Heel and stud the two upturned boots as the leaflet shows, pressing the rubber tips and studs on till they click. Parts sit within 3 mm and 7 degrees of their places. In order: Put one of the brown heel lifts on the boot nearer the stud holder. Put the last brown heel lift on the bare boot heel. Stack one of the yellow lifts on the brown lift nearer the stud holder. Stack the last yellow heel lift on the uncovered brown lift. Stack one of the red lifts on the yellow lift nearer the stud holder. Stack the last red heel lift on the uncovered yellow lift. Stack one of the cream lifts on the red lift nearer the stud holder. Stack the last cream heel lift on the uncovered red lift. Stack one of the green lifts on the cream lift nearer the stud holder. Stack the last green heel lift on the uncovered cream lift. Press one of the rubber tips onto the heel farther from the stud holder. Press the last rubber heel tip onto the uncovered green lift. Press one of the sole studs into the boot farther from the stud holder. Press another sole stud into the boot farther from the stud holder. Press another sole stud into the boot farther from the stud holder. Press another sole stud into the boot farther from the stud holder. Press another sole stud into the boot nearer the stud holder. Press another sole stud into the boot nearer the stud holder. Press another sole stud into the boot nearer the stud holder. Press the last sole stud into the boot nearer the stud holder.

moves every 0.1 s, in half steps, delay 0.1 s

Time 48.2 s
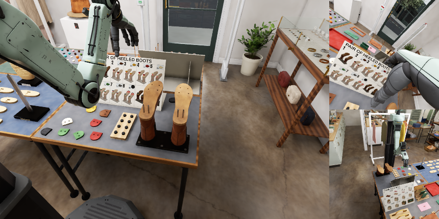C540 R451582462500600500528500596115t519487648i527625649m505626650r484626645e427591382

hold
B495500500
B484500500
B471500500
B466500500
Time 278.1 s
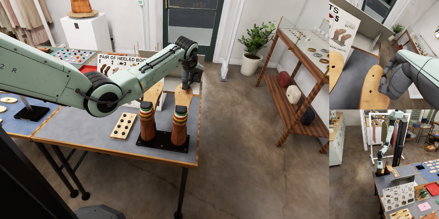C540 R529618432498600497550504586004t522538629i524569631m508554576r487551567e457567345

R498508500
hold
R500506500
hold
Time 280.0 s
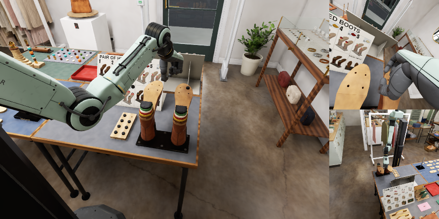C540 R502606432500600498550502586010t522536629i523577631m508552588r487548579e441578341

R389494503
R387498503m500500501
R389510503500500502500
R393524500
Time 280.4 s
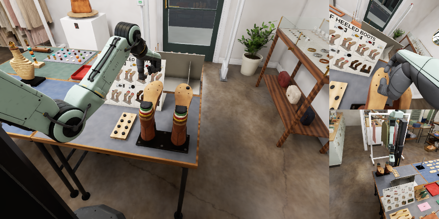C540 R478605433500600500551500586010t522536629i523577631m508553589r487549579e429584337

R403546499
R413564499
R429580499
R441590498
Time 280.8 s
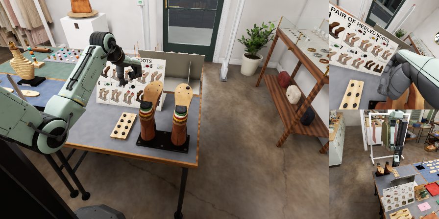C540 R456614433500600500551500586010t522536629i523577631m508552590r487549579e418589329

R455598494
R470604490
R492606485502502500500
R512604482
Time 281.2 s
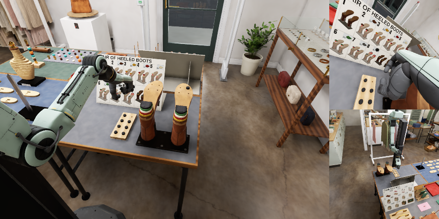C540 R446635432500600499551501586010t522536629i523577631m508552590r487549579e413591322

R526600480502502500500
R532588482
R524566487500502500500
R513540492
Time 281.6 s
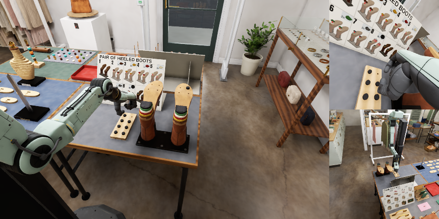C540 R450657428500600500552500585010t522536629i523577631m508552590r487549579e413592318

R506520497
R504510497
R502504500
hold
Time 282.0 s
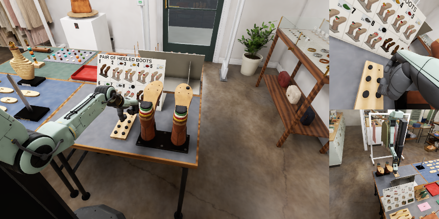C540 R452663427500600500552500585010t522536629i523577631m508552590r487549579e414592318

hold
R500516500
R500534498
R502538498502500500500
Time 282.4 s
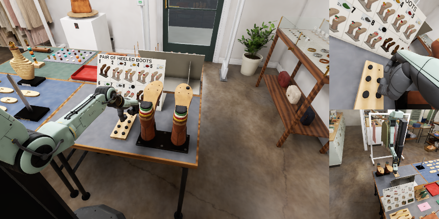C540 R452665427500600499552500585010t522536629i523577631m508552590r487549579e414592319

R502530500
R500520500
R500510500
hold
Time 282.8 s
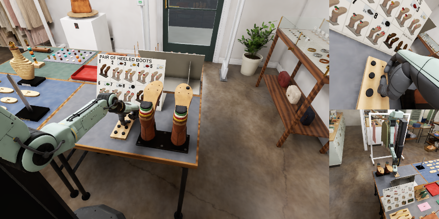C540 R452672427500600500552500585010t522536629i523577631m508552590r487549579e414592320

R500500500
Rt500501500i500498500
Rt500505500i501495500
Ri501495500
Ri501495500
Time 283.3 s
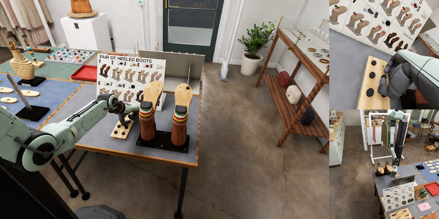C540 R452672427500600500552500585008t522537629i524575631m508552590r487549579e414592320

Rt500497500i500495500
Rt500497499i500495500
Rt500499499i500499499
Rt500504498i500498498m500500499r500500499
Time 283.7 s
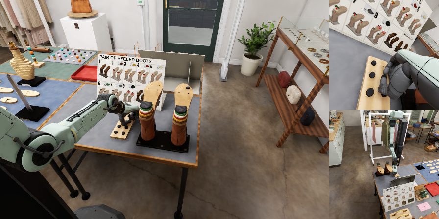C540 R452672427500600500552500585005t522537629i524568631m508552590r487549579e414592320

Rt501507498i501496497m500499496r500500496
Rt501508497i501493497
Rm500500496r500500496
Rt501509497m500500496r500500497
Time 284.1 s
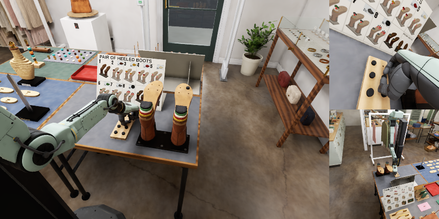C540 R452672427500600500552500585004t522538629i524569630m508552587r487549576e414592320

Ri502492496m500500496r500500497
Rm500500496r500501497
hold
Ri501492496m500500496r500501497
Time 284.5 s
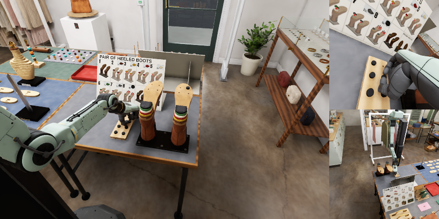C540 R452672427500600500552500585003t522538629i525569631m508552582r487549572e414592320

R500498500
R500494500m500501497r500501497
R500490500
R500486500
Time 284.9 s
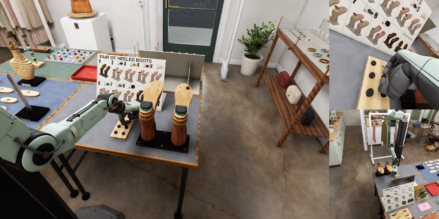C540 R452671427500600500552500585003t522538629i525569631m508552578r487550569e414592320

R500482500m500501499r500501499
R498476500
R494462503
R487448506
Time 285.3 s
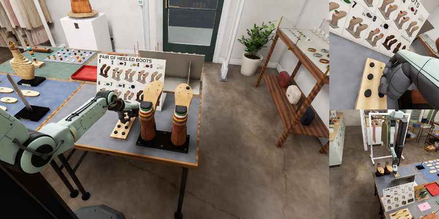C540 R452667427500600501552499585004t522538629i525569631m508554576r487551568e414592319

R479442509498498500500
R471444512
R470442516
R474442516500498500500
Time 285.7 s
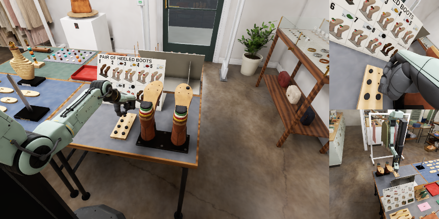C540 R448655429500600500552500586004t522538629i525569631m508554576r487552567e412592318

R484440514
R492438513500498502500
R502436512
R511436509498498500500
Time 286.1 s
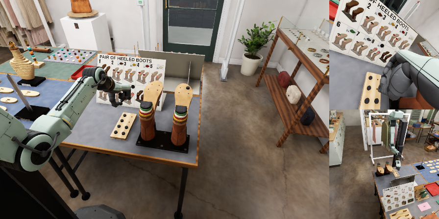C540 R444642432500600501551499586004t522538629i525569631m508554576r487552567e412592320

R521438505
R527440505
R531440504
R533442502500498500500
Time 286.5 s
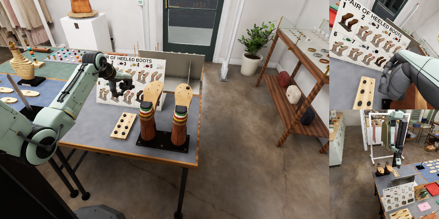C540 R448628433500600500550500587004t522538629i525569631m508554576r487552567e414591324

R536446501
R539446503
R541450505
R545452504500498500500
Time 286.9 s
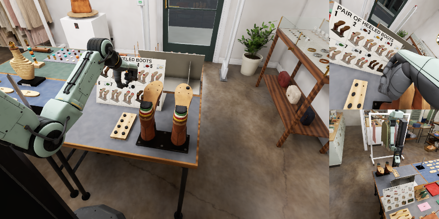C540 R455616434500600500549500587004t522538629i525569631m508554576r487552567e418589329

R551460503
R557466503
R561476500
R564486500
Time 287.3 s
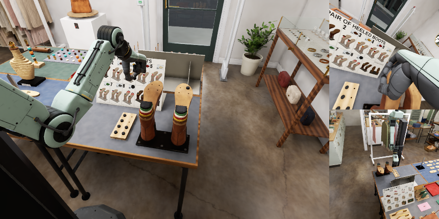C540 R466607435500600501549500587004t522538629i525569631m508554576r487552567e424586335

R564494500500498500500
R566498497
R566502495
R566506495
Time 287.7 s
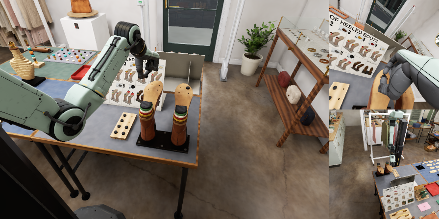C540 R481605435500600500548500588004t522538629i525569631m508554576r487552567e431583338

R566506495
R566506495
R564506496
R564504498
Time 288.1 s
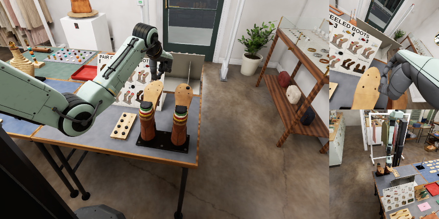C540 R496606434499600500548500588004t522538629i525569631m508554576r487552567e438580340

R564502498
R566504497
R564510496
R560516496500498498500
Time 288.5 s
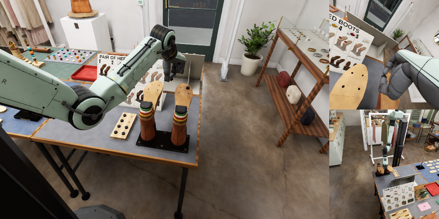C540 R510607433499600500548500588004t522538629i525569631m508554576r487552567e446575342

R544524498
R524528499
R508518499
R500506500
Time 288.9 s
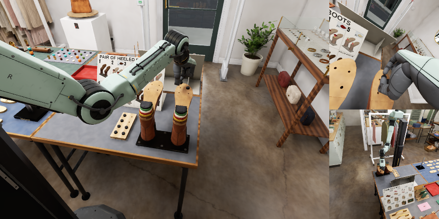C540 R520612433500600499547501588004t522538629i525569631m508554576r487552567e452571343

hold
hold
hold
hold
hold
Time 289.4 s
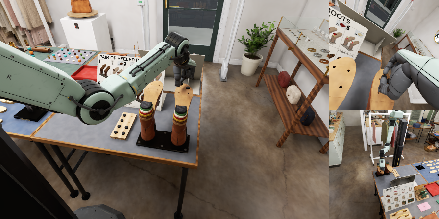C540 R520613433500600500547500588004t522538629i525569631m508554576r487552567e451572343

hold
hold
hold
R500498500
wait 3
R496506501496500503500
R494512501493500505500
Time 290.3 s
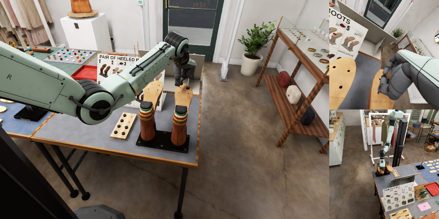C540 R520613433500600499547500588004t522538629i525569631m508554576r487552567e451572343

R496512501492500503500
R500510500
R500508502
R502504502
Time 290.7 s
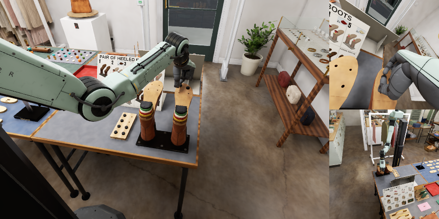C540 R519616433498600495547505588004t522538629i525569631m508554576r487552567e452570345

hold
R502502500
R502504500
R500504500
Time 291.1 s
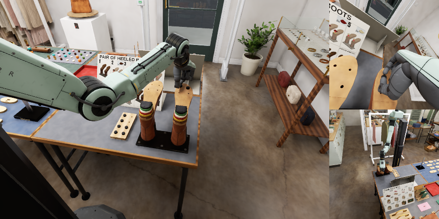C540 R520617433498600495547505588004t522538629i525569631m508554576r487552567e452570345

R500504500
hold
R500502498
hold
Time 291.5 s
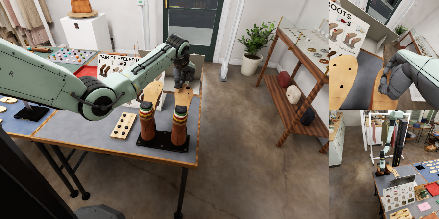C540 R520617433498600495547505588004t522538629i525569631m508554576r487552567e452570345

hold
hold
R500502500
R500506500
R500508500
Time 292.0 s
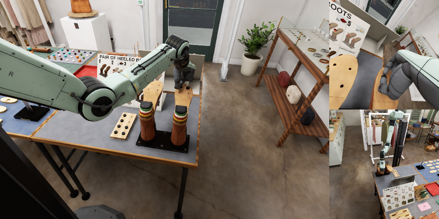C540 R520618433498600495547505588004t522538629i525569631m508554576r487552567e452570345

R498508500
hold
R500506500t501509496i501493497
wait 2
R500504500t501505498i501496499
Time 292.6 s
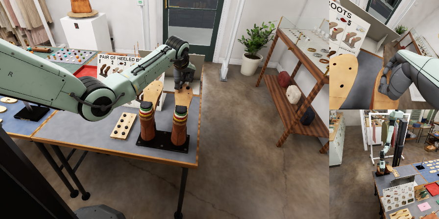C540 R520619433498600496547505588004t522538629i525569631m508554576r487552567e452570345

R500502500t500499500i500499500
R500498500i500501500
R500492500t500499500
R500480500t500498500i500502500
R496470499t500497500i499506500m500499505r500498505
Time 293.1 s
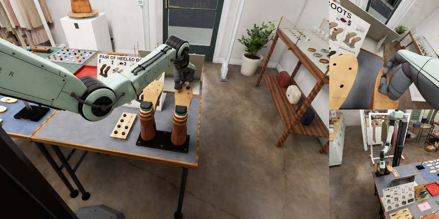C540 R520618433498600495547505588005t522537629i525569631m508554576r487552567e452570345

R483460496i499507500m500500507r500497507
R465456497m500500507r500497508
R435466497500502500500t500501499m500500507r500499507
R406480494500502500500m500499506r500500505
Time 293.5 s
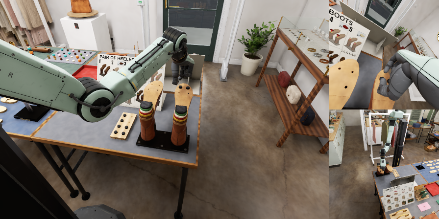C540 R516610433498600496547504588011t522535629i524576631m508553583r487548574e451571345

R394488492502502500500m500499505
R394490492502500500500
R394490492502500500500r500500501
R394490494502502500500
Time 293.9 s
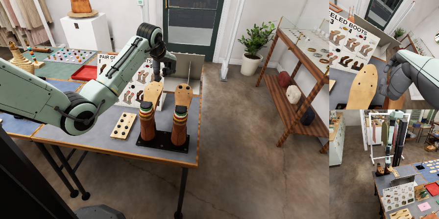C540 R495606431500600498548502588010t522536628i524577631m508552589r487548579e438580339

R394496492502502502500
R394504490502500502500
R397520487
R405540486500502500500
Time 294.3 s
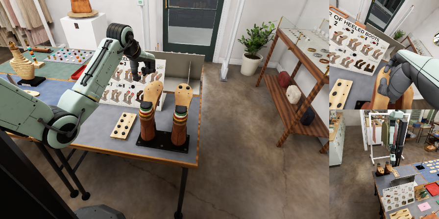C540 R472605430500600500549499587010t522536628i524577631m508552589r487548580e425586333

R415560485
R425572486498502502500
R438582488
R448590489500502502500
